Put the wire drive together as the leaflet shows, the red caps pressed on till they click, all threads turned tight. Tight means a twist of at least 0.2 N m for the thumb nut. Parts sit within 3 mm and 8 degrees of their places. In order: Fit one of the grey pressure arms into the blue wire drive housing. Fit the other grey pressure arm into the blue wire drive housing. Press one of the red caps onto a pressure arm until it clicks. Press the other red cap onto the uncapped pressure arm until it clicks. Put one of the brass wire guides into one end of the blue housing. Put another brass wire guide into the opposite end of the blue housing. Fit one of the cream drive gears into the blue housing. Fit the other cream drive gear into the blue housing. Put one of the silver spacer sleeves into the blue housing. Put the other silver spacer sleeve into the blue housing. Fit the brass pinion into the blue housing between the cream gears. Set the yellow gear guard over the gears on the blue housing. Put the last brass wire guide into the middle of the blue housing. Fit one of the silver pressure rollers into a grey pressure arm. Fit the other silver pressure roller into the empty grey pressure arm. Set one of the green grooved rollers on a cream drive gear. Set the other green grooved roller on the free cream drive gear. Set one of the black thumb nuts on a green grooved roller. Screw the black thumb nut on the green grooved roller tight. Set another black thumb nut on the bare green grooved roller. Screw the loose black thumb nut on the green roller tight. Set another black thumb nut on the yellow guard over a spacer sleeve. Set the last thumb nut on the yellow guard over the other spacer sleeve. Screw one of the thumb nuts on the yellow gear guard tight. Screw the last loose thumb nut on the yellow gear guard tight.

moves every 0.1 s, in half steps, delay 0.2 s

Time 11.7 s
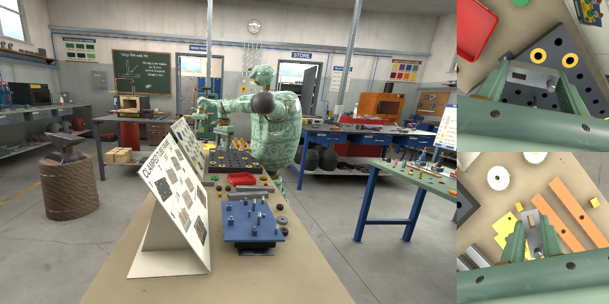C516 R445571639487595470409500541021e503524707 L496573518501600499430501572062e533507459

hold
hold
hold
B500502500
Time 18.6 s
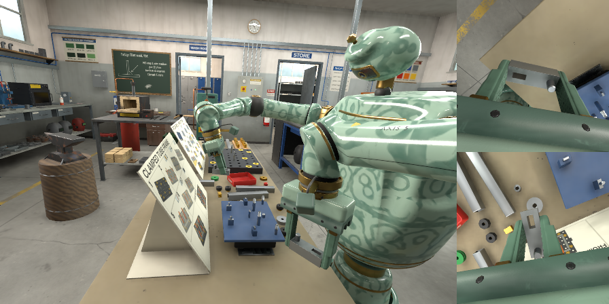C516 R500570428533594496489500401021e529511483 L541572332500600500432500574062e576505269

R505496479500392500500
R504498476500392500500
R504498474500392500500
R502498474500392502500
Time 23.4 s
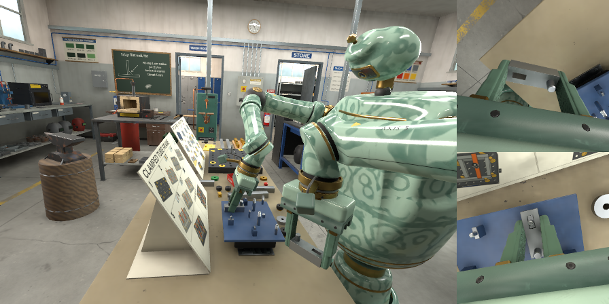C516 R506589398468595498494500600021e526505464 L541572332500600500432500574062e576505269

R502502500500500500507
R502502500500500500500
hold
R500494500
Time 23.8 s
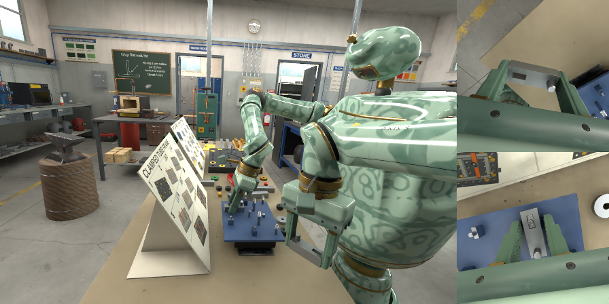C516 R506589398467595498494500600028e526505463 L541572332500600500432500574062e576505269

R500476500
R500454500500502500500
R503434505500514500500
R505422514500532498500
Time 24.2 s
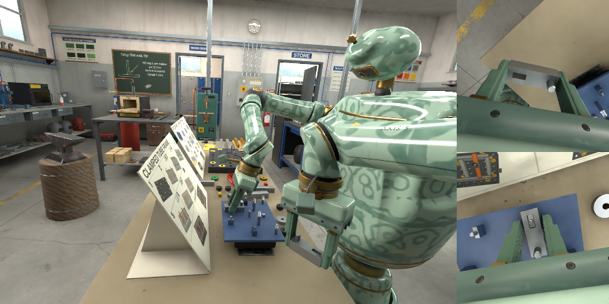C516 R506587398468595498493500600028e526504464 L541572332500600500432500574062e576505269

R513434532500560498500
R521454550501586496500e508478508 L499498504500502500500
R525476559499600496500 L490498516500512500500
R526488562499606496508 L477496534500528500500
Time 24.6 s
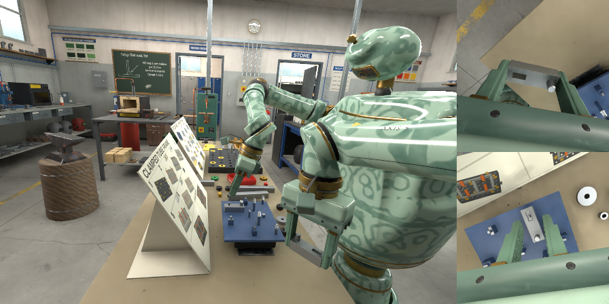C516 R508574401468595505516500599028e529495465 L541572332500600500432500574062e576505269

R527496560499606498500 L464492555500556500500
R528500556500608498500 L454490569500580500500
R529502552499608498500 L454492573500594500500
R528502548499606498500 L454492571500598500500
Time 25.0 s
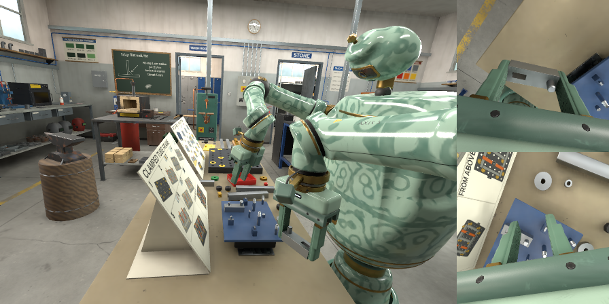C516 R513570413481596523578501563036e530494469 L536571338500600500449500586062e568504274

R529502544499606498500 L457492568500600500500
R527504541498606500500 L460492564500600500500
R523506541498606500500 L460494562502600500500
R521504540498606500500 L458496564502602499500
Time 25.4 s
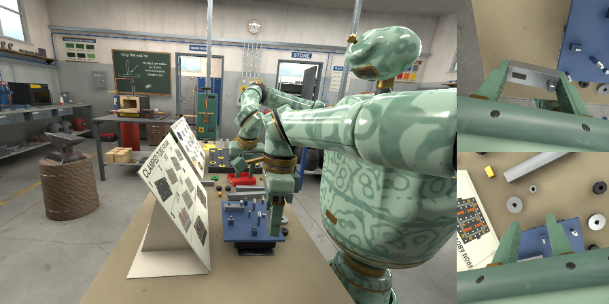C516 R518570423502596528600500491036e530499476 L527570353500600499516501599062e554505287

R520504538498604500500 L457502566500600500500
R516506537500606502500 L456508570500600500500
R511506538500606502500 L457520568500592500500e463554567
R505506538500606502500 L461532560500580500500
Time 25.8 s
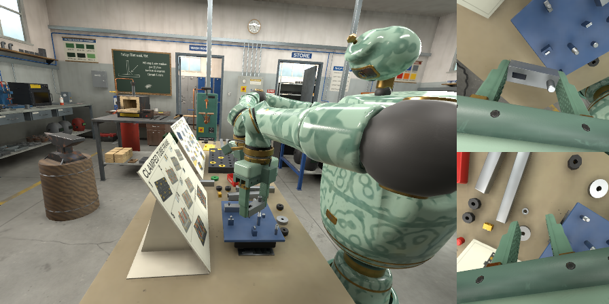C516 R523571431520597517566500425036e533507490 L518569366501600500578499563062e544511299

R501506539500606502500 L474542539500554502500
R495506540501606502500 L489542518501530502500
R487506538502606500500 L499530504501512502500
R478506538502606500500 L500514498
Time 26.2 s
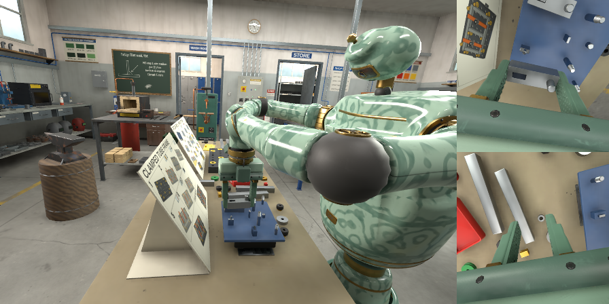C516 R523573439524597498496500400036e541514505 L510575378501600500599499512062e538522311

R468508538501606502500
R461508536503604503500 L502500500
R451508533504604501500 L502500500
R441508531502604500500
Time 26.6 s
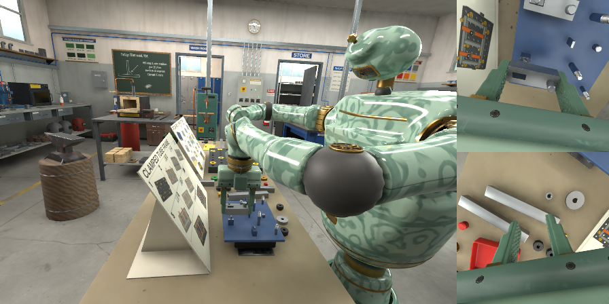C516 R519574447515597484427500431036e550520516 L510579379500600500600500507062e538525312

R425508529502596500500
R409510529502582500500
R392516530502550500500
R384526530
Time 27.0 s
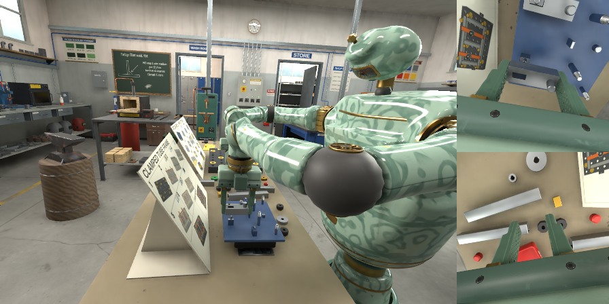C516 R506576453501598479400500497036e554523519 L510580379500600500600500507062e538525312

R389540527
R404554524
R441556515
R472550506
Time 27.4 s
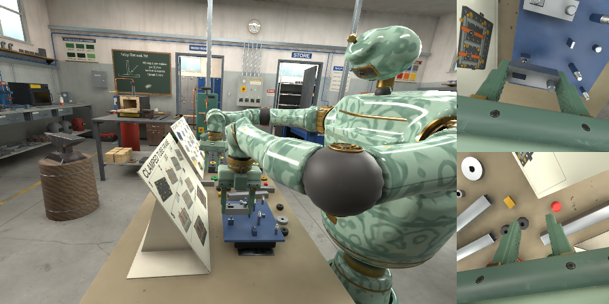C516 R483581459497598480402501520036e545526511 L510580379500600500600500507062e538525312

R494530501503500503500
hold
hold
hold
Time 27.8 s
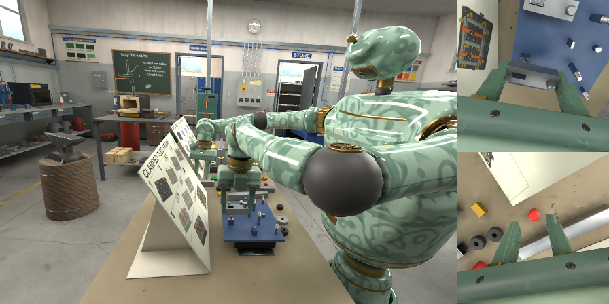C516 R475591461497598480402501519036e541531505 L510580379500600500600500507062e538525312

L501502502
R500502498 L503504505
R501512494 L505506505
R501526488 L505506505
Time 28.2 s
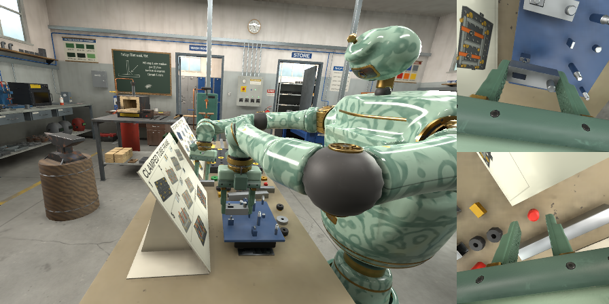C516 R475591461496598481402500520036e541531505 L510580379500600500600500507062e538525312

R500544490 L503510503
R501554494 L502514500
R502546499 L502514500
R502528499 L502512500
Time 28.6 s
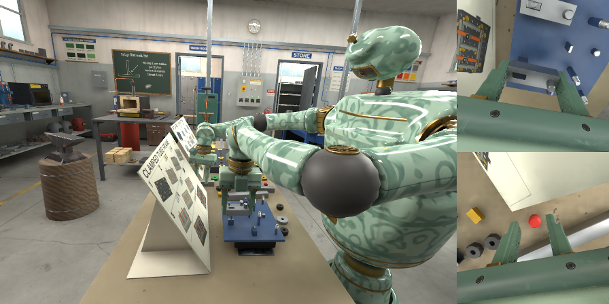C516 R475595459496598481402500519036e540533503 L510581380500600500600500507062e538527313

R500510500
L500502498
hold
R502498500500500500464
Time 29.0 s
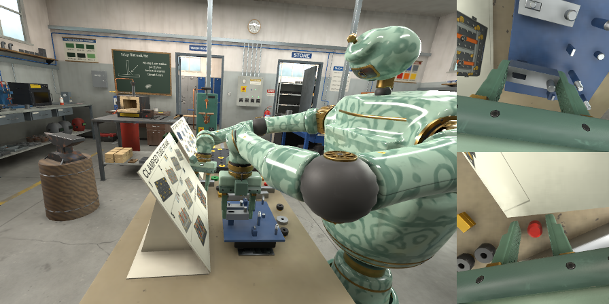C516 R475604458496598481402500520036e540537502 L511584380500600500600500507062e538528313

hold
hold
hold
hold
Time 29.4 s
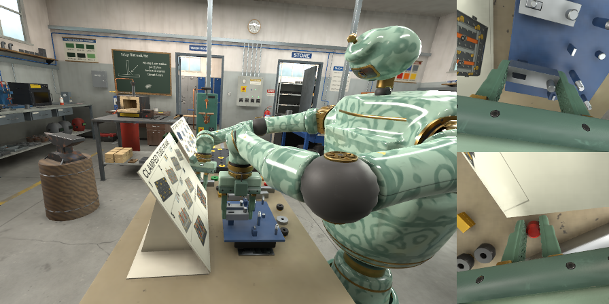C516 R475604459496598481402500520019e540537502 L510584380500600500600500507062e538528312

hold
hold
L502498500
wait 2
L502514500
L502528500
L502532499
L502522500
L502512500
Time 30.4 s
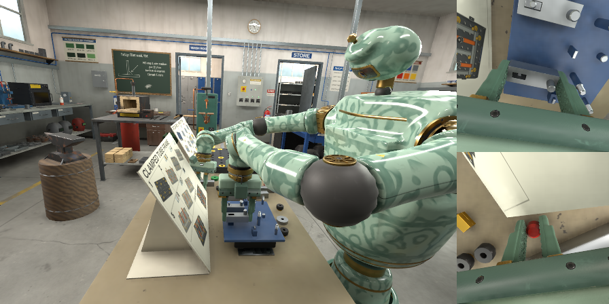C516 R475604459496598481402500520019e540537502 L511586380500600500600500507062e538530313

hold
R500500500
hold
L502502500499500498510
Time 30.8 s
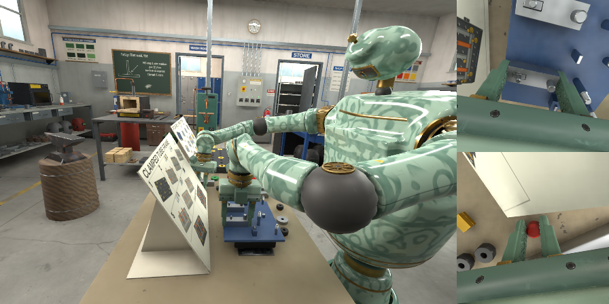C516 R475604459496598481402500520019e540537502 L511590380499600500600501507062e539532313

L502502500499500498507
hold
hold
R502496500 L502496499
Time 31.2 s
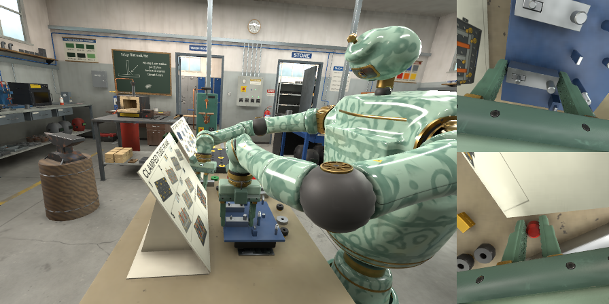C516 R475604459496598481402500520019e540537502 L511590380500600500600500507069e538532313

R500478500 L500480498
R500454498 L500458498
R504418493 L502428499
R512394484e501444515 L510412492
R528388461 L533420473
